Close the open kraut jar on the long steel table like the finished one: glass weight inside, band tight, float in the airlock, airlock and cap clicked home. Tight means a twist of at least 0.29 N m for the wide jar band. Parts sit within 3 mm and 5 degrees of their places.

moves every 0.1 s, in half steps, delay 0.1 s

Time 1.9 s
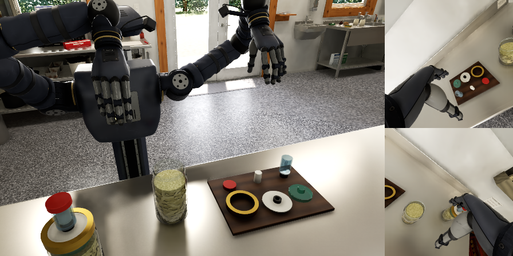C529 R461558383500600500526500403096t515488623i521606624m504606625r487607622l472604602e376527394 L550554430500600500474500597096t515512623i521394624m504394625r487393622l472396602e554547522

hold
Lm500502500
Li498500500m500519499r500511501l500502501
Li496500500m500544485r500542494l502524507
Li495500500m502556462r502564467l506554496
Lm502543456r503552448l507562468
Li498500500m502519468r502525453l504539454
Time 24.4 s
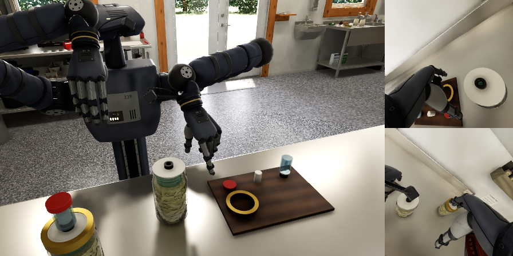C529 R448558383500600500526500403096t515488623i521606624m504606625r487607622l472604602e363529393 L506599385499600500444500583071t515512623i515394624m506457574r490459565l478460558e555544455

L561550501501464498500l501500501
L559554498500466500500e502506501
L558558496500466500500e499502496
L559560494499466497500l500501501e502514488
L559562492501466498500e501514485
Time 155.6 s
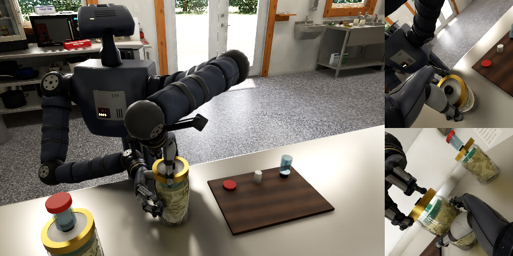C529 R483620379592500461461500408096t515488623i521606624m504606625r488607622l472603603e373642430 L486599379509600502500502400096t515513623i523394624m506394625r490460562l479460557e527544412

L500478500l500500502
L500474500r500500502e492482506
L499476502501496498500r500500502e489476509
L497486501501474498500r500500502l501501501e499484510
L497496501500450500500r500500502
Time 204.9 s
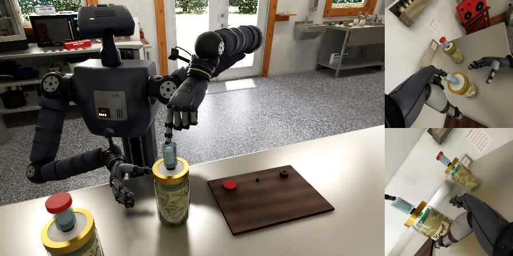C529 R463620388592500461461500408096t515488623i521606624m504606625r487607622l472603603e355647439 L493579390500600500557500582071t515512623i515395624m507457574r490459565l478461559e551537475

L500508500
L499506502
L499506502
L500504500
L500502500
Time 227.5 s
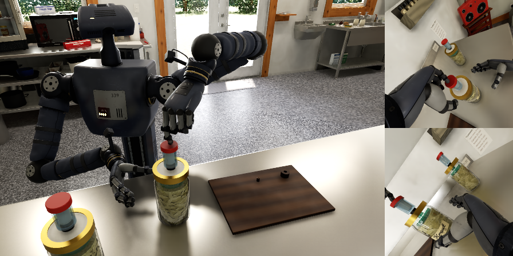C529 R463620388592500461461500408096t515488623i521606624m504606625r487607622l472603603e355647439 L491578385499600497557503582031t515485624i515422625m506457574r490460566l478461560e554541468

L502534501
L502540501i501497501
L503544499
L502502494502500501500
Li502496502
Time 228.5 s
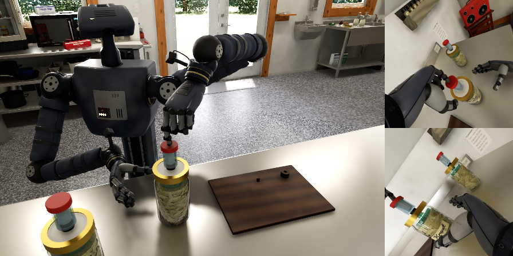C529 R463620388592500461461500408096t515488623i521606624m504606625r487607622l472603603e355647439 L491578384497600495557506582032t515485624i515419626m506457574r490460566l478461560e555543468

L500494500
L500480500
L504454499
L513438504
L539438510
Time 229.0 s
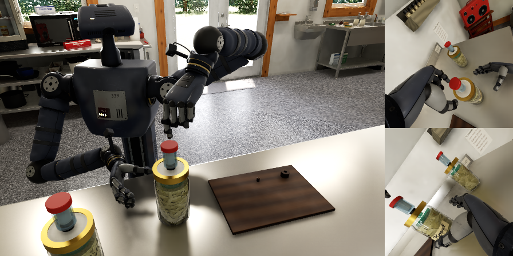C529 R463620388592500461461500408096t515488623i521606624m504606625r487607622l472603603e355647439 L492572384498600496557505582032t515485624i516420626m506457574r490460566l478461560e554541468

L564448517e510518522
L578466519
L580482520
L568492518
L553496513
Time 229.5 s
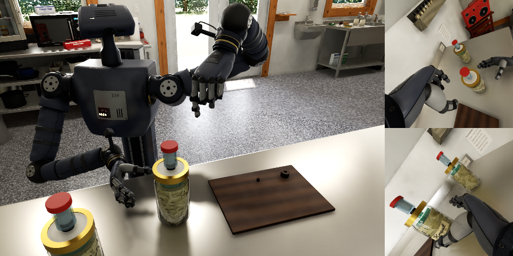C529 R463620388592500461461500408096t515488623i521606624m504606625r487607622l472603603e355647439 L510561389497600496557505582032t515485624i516420626m506457574r490460566l478461560e557548473

L535498509
L520500504
L508502502501500498500
L502500501
hold
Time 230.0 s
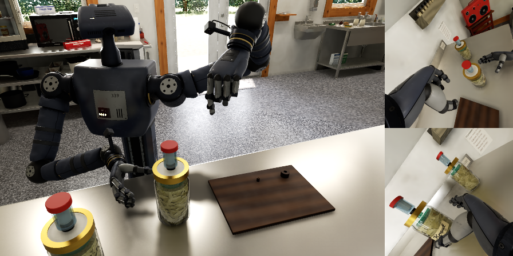C529 R463620388592500461461500408096t515488623i521606624m504606625r487607622l472603603e355647439 L517561391498600496557505582032t515485624i516420626m506457574r490460566l478461560e559553475

hold
hold
L500500500
hold
hold
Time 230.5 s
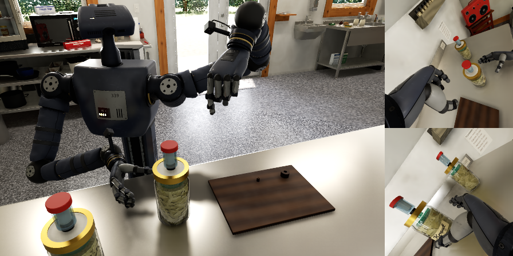C529 R463620388592500461461500408096t515488623i521606624m504606625r487607622l472603603e355647439 L517561391498600496557504582032t515485624i516420626m506457574r490460566l478461560e559553475

hold
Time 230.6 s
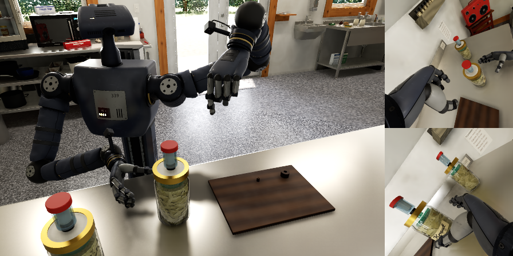C529 R463620388592500461461500408096t515488623i521606624m504606625r487607622l472603603e355647439 L517561390498600496557504582032t515485624i516420626m506457574r490460566l478461560e559553475

hold
hold
hold
hold
hold
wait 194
done
